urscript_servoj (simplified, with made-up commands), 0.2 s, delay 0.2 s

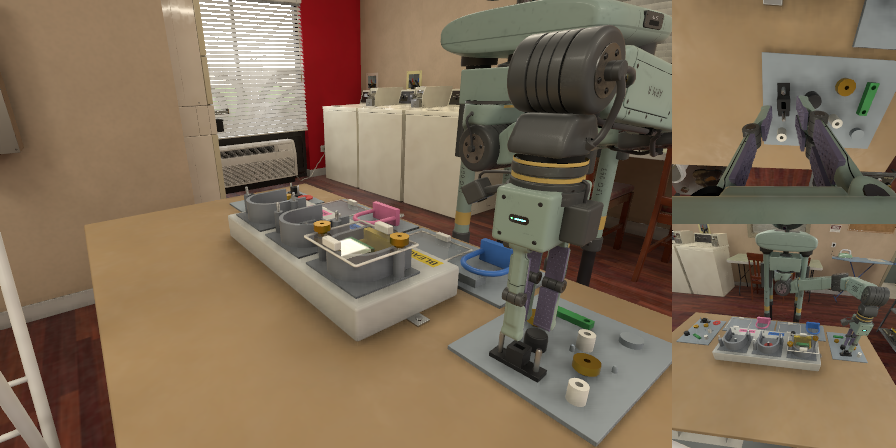R joints -76 104 84 78 78 99 87, 699 340 67, 0 0 -100, -100 1 0, 30. Torso joints 588. Base. Camera 1073 501 309, -56 -75 -34, -79 61 -3
servoj([-1.3284, 1.8094, 1.4576, 1.3659, 1.3532, 1.7283, 1.5115])
rq_move(190)
set_torso([0.588])
set_base([0.000, 0.000, 0.0000])

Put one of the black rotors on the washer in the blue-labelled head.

servoj([-1.3358, 1.7736, 1.4856, 1.3944, 1.3809, 1.6894, 1.4925])
